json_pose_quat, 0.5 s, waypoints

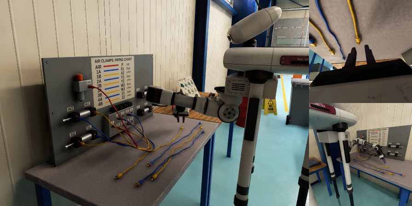R 608 -339 934, 14 -47 -87, 96 29 0, 26. Base. Camera 63 1070 1443, 46 -85 -24, -88 -48 1
{"arm": {"position": [0.608, -0.339, 0.934], "rotation": [0.202, 0.578, 0.776, -0.150], "gripper": 0.026}, "base": [0.000, 0.000, 0.000]}

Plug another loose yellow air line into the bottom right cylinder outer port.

{"arm": {"position": [0.605, -0.359, 0.916], "rotation": [0.200, 0.592, 0.766, -0.153]}}
